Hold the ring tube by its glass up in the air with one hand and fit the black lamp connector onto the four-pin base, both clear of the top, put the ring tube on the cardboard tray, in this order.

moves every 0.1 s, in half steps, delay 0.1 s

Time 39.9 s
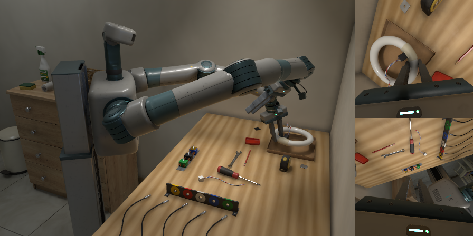C524 R576625549438575523435468431029e550568480 L632690606527596505408528472029e535604633

L501540497
L497528499
L496522500
L497512499
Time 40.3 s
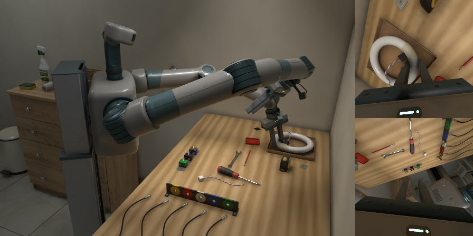C524 R576625549438575523435468431029e550568480 L633697605528596506408528472029e536610630

L497508499
hold
hold
L496502500501500502510
hold
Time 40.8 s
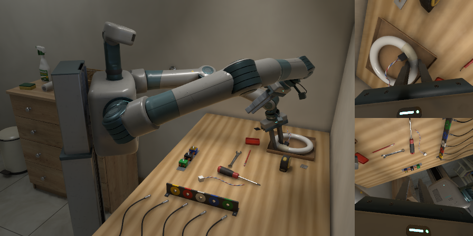C524 R576625548438575523435468431029e550568480 L633699605528596506408529472029e536611630

hold
hold
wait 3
L495498499
L493492500
